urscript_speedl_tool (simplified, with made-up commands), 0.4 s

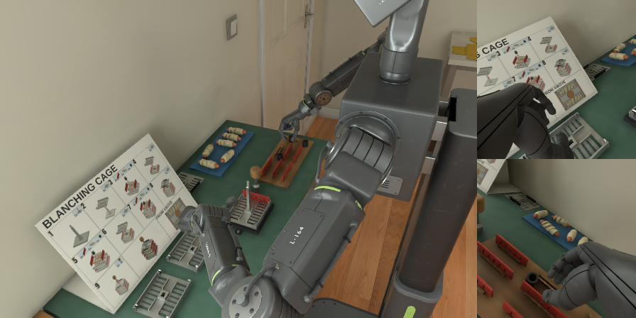R 152 764 1161, -8 96 -25, -96 -1 29, 15, tips 13 25 105, 20 53 105, 6 53 105, -8 34 55, -18 33 50. L -143 725 690, 9 93 35, 80 14 -58, 18, tips 14 -18 91, 14 -61 92, 5 -36 62, -8 -34 55, -18 -33 50. Base. Camera 855, -3 59 81, 100 5 0

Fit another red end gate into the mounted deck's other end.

right: speedl(in_tool([-0.056, -0.001, -0.002, -0.03, 0.00, 0.18]), a=5)
right: rq_move(207)
right: set_thumb([0.000, 0.000, 0.000])
right: set_index([0.000, 0.000, 0.000])
right: set_middle([0.000, 0.000, 0.000])
right: set_ring([0.000, 0.000, 0.000])
right: set_little([0.000, 0.000, 0.000])
left: speedl(in_tool([0.000, 0.000, 0.000, 0.00, 0.00, 0.00]), a=5)
left: rq_move(196)
left: set_thumb([0.000, 0.000, 0.000])
left: set_index([0.000, 0.000, 0.000])
left: set_middle([0.000, 0.000, 0.000])
left: set_ring([0.000, 0.000, 0.000])
left: set_little([0.000, 0.000, 0.000])
set_base([0.000, 0.000, 0.000])
